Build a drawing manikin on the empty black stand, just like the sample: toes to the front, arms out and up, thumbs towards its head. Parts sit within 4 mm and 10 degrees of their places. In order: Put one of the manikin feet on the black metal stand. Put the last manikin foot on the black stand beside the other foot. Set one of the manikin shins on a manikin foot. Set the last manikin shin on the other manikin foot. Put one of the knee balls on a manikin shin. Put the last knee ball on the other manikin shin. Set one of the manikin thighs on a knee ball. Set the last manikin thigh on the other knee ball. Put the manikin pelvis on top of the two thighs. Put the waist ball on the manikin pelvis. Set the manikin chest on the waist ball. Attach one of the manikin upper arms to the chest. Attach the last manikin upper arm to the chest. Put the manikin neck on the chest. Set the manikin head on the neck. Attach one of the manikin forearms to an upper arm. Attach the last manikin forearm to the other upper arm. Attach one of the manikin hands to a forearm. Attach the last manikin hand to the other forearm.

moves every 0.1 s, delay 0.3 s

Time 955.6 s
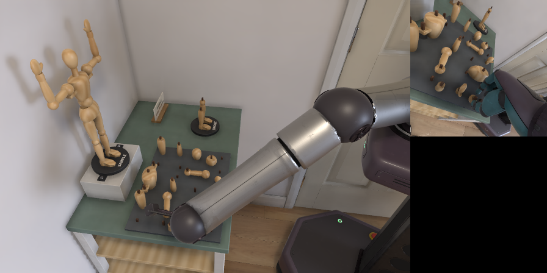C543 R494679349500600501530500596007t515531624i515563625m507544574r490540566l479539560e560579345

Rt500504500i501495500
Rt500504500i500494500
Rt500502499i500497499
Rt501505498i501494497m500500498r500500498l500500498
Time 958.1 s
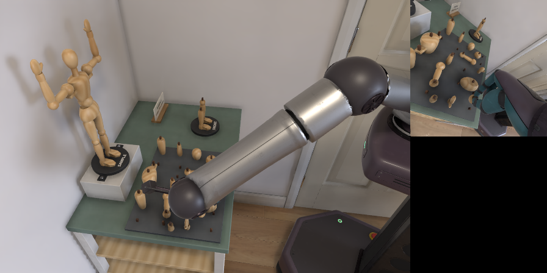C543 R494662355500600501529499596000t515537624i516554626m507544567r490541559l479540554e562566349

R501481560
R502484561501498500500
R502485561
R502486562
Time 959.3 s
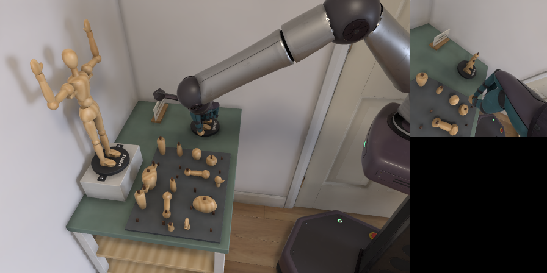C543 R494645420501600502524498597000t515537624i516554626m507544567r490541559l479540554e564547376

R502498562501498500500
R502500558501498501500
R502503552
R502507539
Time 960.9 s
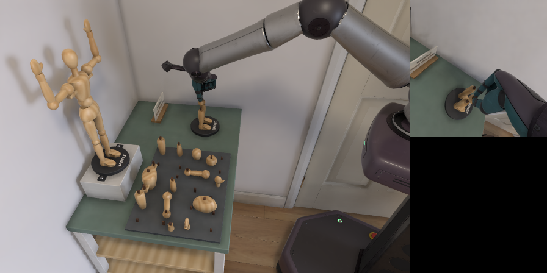C543 R494649463500600503520497598000t515537624i516554626m507544567r490541559l479540554e561554399

R501505500
R502505500
hold
hold
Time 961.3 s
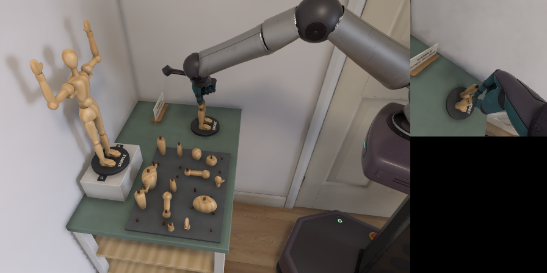C543 R494652463501600503520497598000t515537624i516554626m507544567r490541559l479540554e560556399

hold
R501502500
R501504500
R501505500
R501503500t501505499i501495499l500500499
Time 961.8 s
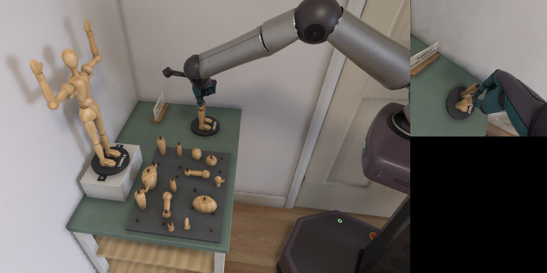C543 R494654463500600503520497598000t515537624i516554626m507544567r490541559l479540554e559557399

R501501500500499500500t500502500i500498500l500500499
Rt500499500i500501500l500500501
Rt500497500i500503500l500500501
Rt500495499i499505499
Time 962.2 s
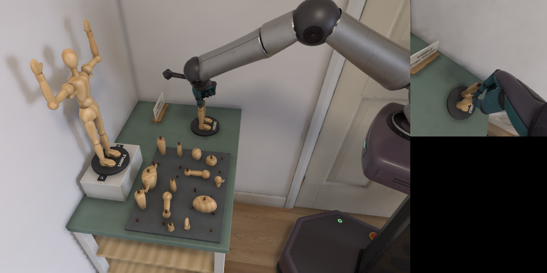C543 R494655463500600503520497598000t515537624i516555626m507544567r490541559l479540554e559558399

Rt500494499i499508499m500500502r500500502l500500502
Rt500497500i499506500m500501504r500499505
hold
Rm499501503l501500502
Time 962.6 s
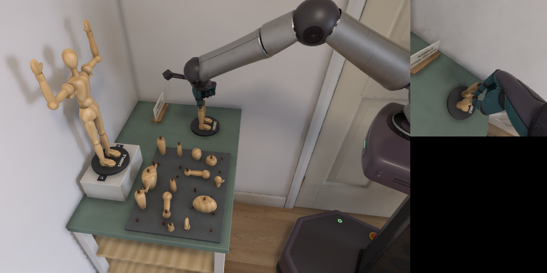C543 R494655463501600503519497598001t515534624i516557626m507544567r490541559l478540554e559558399

Rr500500502
Ri500499500m500500502r500500502
Rl500500501
hold
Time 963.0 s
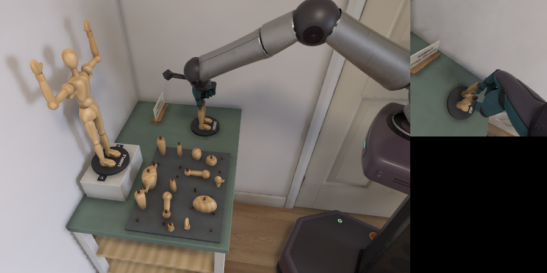C543 R494655463501600503519497598008t515531624i515564626m506545571r490540565l478540558e559558399

Rm500499501
Rl501499501
R501495500m500499501
R502491500m500500501
R502486500
R500483499
R493479493500500501500
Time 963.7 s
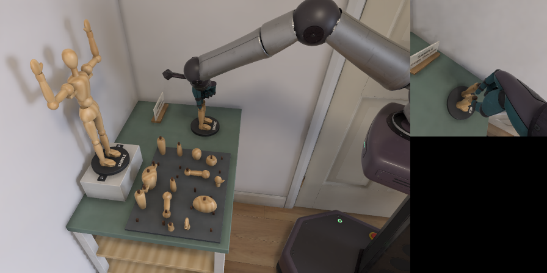C543 R494655463501600503519497598007t515531624i515563626m506543574r490540566l479539559e559557399

R484478484500500503500
R473483472500499506500
R464491463500499508500
R460499459501499509500
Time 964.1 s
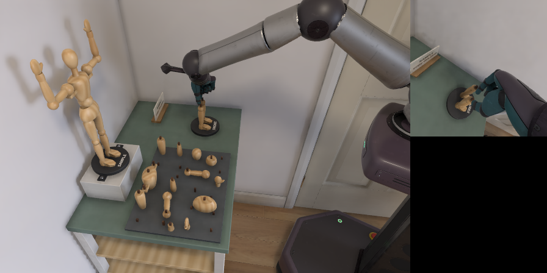C543 R493648462500600503519497598007t515531624i515563626m507544574r490540566l479539559e560555398

R458505458501499510500e489520485
R459509458501499510500
R460513460500499510500
R464517463500499509500
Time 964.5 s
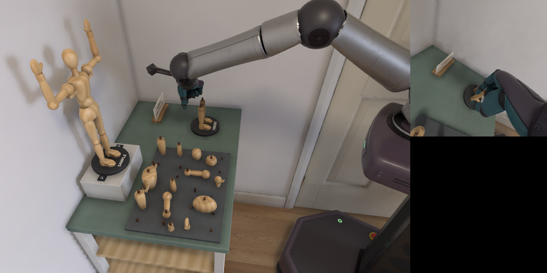C543 R479646449490599504518498598007t515531624i515563626m507544574r490540566l479539559e559556393

R469520468500499509500
R478520477
R487518486500499504500
R495511494
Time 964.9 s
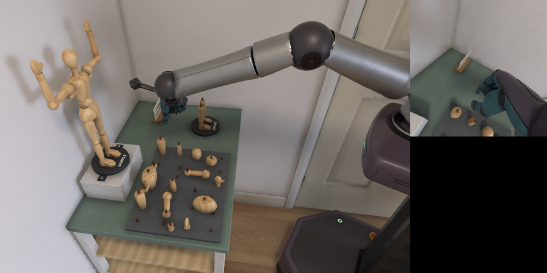C543 R464651434479598504517499599007t515531624i515563626m507544574r490540566l479539559e554566387

hold
hold
hold
R501505501
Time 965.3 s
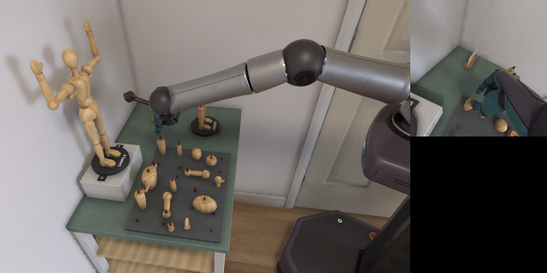C543 R459657429475597504516500599007t515531624i515563626m507544574r490540566l479539559e552574385

R501512501
R502517501
R502516500
R502513500
R501510500
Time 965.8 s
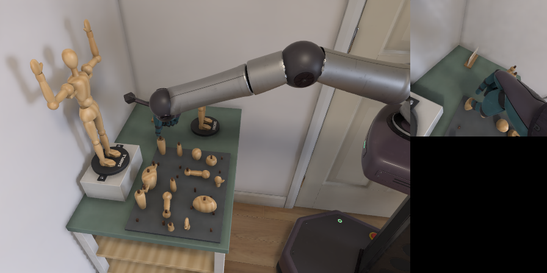C543 R459659429475597504516500599007t515531624i515563626m507544574r490540566l479539559e551576385

hold
hold
hold
R502499500t500505500i501494500
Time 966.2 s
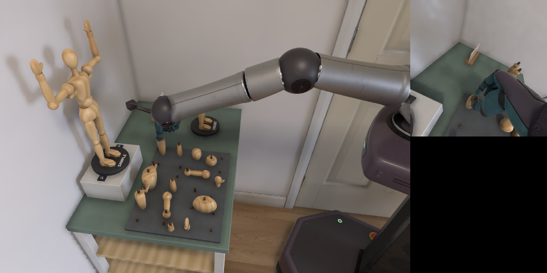C543 R459665429475597504516500599007t515531624i515563626m507544574r490540566l479539559e550579385

hold
Ri501494500
Rt500504500i500494500
Rt500504500i500494500
Rt500501500i500496499
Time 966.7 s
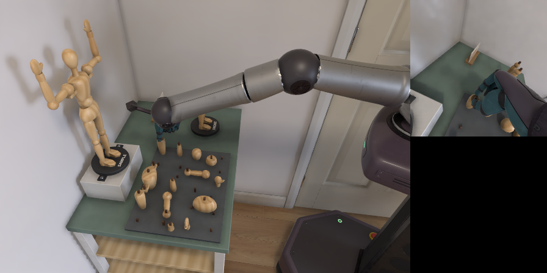C543 R459665429474597504516500599001t515535624i516558626m507544574r490540566l479539559e550580385

Rt500504498i501494497m500500499r500500499l500500499
Rt501506498i501493498m500500497r500500497l500500498
Rt501507498i501494498l501500497
Rm500500497r500500497
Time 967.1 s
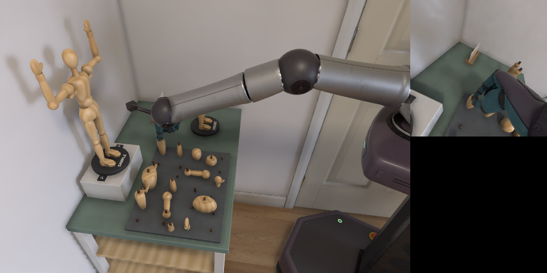C543 R459665429474597504516500599000t515536625i516554626m506544574r490540566l479539559e550580385

R501497500m500500497r500500497l501501498
R501495500m500500497l500501498
R501491500
R502485501m500500498r500501498l500501498
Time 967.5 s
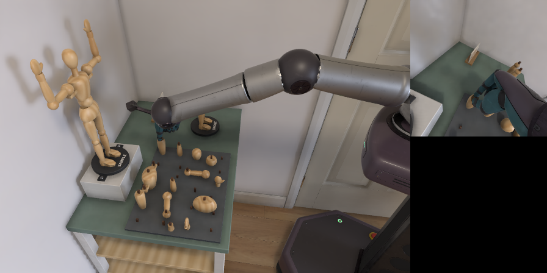C543 R459665429474597504516500599000t515536624i516554626m507544571r490540563l479539556e550580385

R502480500
R502476500
R502477500
R501483501
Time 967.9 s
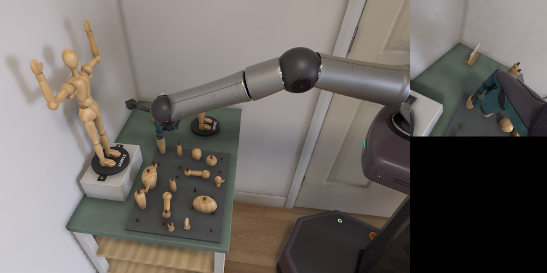C543 R459663429474597504516500599000t515536624i516554626m507544568r490540560l479540554e551578385

hold
R501497500
hold
hold
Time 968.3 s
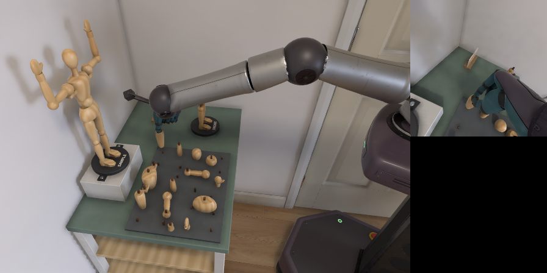C543 R459655429474597504516500599000t515536624i516554626m507544567r490541559l478541553e552573384

R503490502
R506480506
R513469513500501500500
R520465521
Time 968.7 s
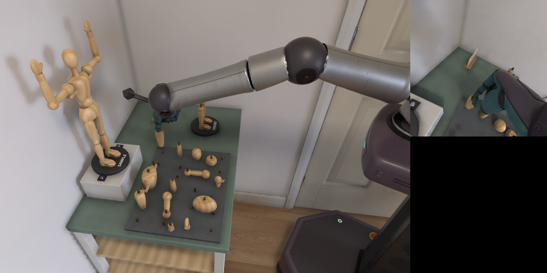C543 R459655429475597504516500599000t515536624i516554626m507544567r490541559l478541553e552573384

R527463529500502500500
R531465535
R534469538
R535472540501501499500
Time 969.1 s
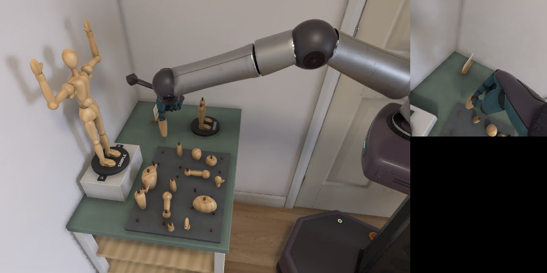C543 R463644434474597505517500599000t515536624i516554626m507544567r490541559l478541553e555564385

R536476541501502499500e519472517
R537478541
R538482542500502500500
R538485543500502500500
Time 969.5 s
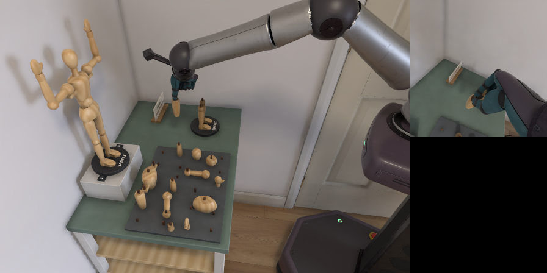C543 R475633448475597506519499598000t515536624i516554626m507544567r490541559l478541553e562550389

R536490541
R533495537
R525503527501501500500
R516508517
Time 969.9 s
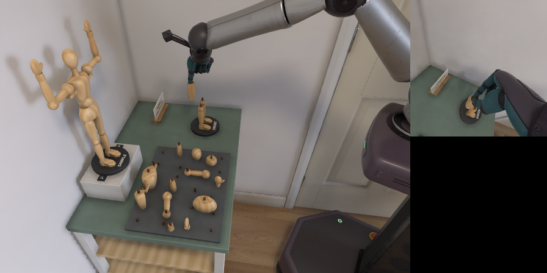C543 R488627464475597506521499598000t515536624i516554626m507544567r490541559l478541553e569541395

R508507508
hold
hold
hold
